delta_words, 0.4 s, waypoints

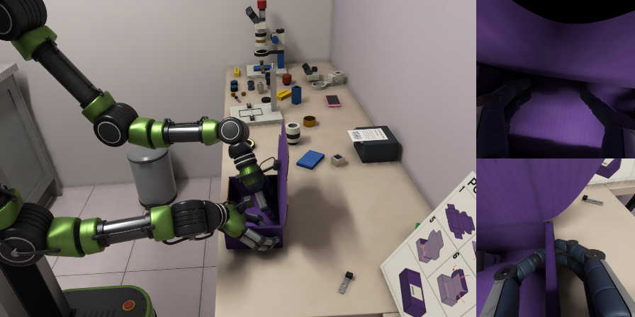R 31 690 701, 80 59 -6, -5 -3 -100, 5, tips 0 -16 144, 12 6 146, -12 6 146. L 36 695 848, 37 93 6, 2 6 -100, 76, tips 0 47 145, 12 -46 147, -12 -46 147. Base. Camera 1482, -4 53 84, 100 8 0

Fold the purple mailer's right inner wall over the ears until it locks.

R left 8 up 24 tipaway 1 ccw 2 tipleft 6 open 8t500495500i500505500m500505500 L left 28 up 51 away 2 ccw 1 tipright 3 close 7t500496500i500503500m500503500 B500500500
